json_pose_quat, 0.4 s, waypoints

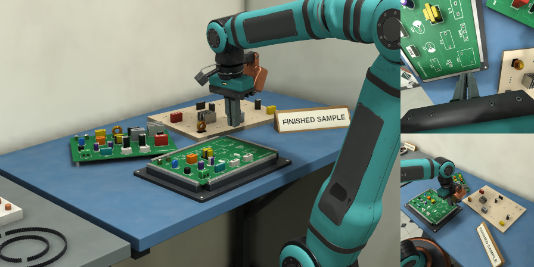R 384 -114 81, -1 -9 -100, 100 -9 0, 5. Base. Camera -585 1161 601, 61 -72 -33, -77 -64 -1
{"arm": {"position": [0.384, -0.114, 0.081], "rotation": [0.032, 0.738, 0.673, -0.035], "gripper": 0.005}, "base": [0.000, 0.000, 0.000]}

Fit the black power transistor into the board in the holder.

{"arm": {"position": [0.345, -0.078, 0.074], "rotation": [0.002, 0.738, 0.675, -0.002], "gripper": 0.000}, "base": [-0.001, 0.000, 0.000]}
